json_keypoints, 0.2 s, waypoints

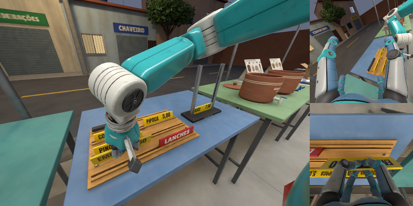R 386 -115 85, 34 -5 -94, 76 60 24, 5, tips 0 -9 121, 10 0 122, 0 10 122, -10 0 121. L 415 177 395, 46 -88 -7, -82 -46 33, 126, tips 0 73 123, 73 0 123, 0 -73 123, -73 0 123. Base. Head -37 25. Camera 150 -55 339, 73 -54 -43, -60 -80 0
{"right": {"points": [346.0, -108.9, 198.4, 376.7, -122.2, 82.5, 395.7, -107.1, 88.5], "thumb": [0.0, -8.8, 121.2], "index": [9.8, 0.0, 122.4], "middle": [0.0, 9.5, 121.5], "ring": [-9.6, 0.0, 121.4]}, "left": {"points": [359.0, 282.8, 403.5, 354.5, 143.3, 419.2, 474.9, 210.5, 370.9], "thumb": [0.0, 72.7, 123.1], "index": [72.8, 0.0, 123.1], "middle": [0.0, -72.8, 123.1], "ring": [-72.8, 0.0, 123.1]}, "base": [0.0, 0.0, 0.000], "head": [-0.638, 0.443]}

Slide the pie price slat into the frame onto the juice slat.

{"right": {"points": [360.1, -156.6, 278.3, 392.8, -168.5, 163.0, 408.1, -156.6, 167.9], "thumb": [0.0, 12.7, 104.7], "index": [-24.2, 0.0, 91.8], "middle": [0.0, -22.2, 94.1], "ring": [21.3, 0.0, 94.5]}, "left": {"points": [359.1, 282.3, 403.4, 354.6, 142.8, 419.1, 475.1, 210.0, 371.0]}, "base": [1.0, 0.0, 0.000], "head": [-0.637, 0.444]}
